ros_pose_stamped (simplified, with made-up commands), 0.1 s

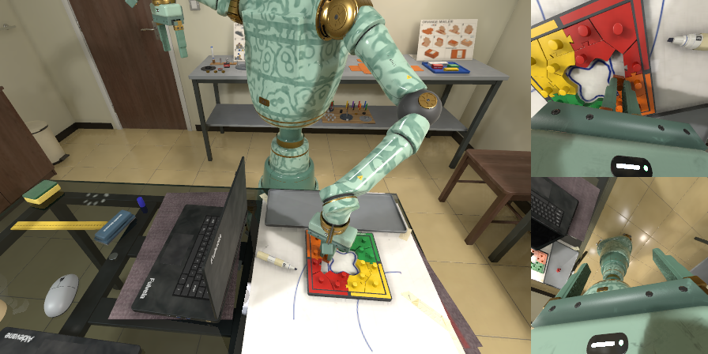R 386 -144 1207, 0 0 -100, 0 -100 0, 110. L 344 491 776, 1 0 -100, 25 -97 0, 11. Base. Camera 734 708 1390, -49 -60 -63, -76 65 -3
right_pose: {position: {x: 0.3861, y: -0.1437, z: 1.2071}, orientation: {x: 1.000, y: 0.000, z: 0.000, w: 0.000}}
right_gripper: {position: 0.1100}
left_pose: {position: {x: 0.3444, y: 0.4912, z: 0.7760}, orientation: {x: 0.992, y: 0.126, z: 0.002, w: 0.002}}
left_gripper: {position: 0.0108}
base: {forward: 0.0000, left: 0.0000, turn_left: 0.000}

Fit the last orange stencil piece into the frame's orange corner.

left_pose: {position: {x: 0.3444, y: 0.4911, z: 0.7758}, orientation: {x: 0.992, y: 0.128, z: 0.002, w: 0.002}}
left_gripper: {position: 0.0066}
base: {forward: 0.0001, left: -0.0001, turn_left: 0.000}
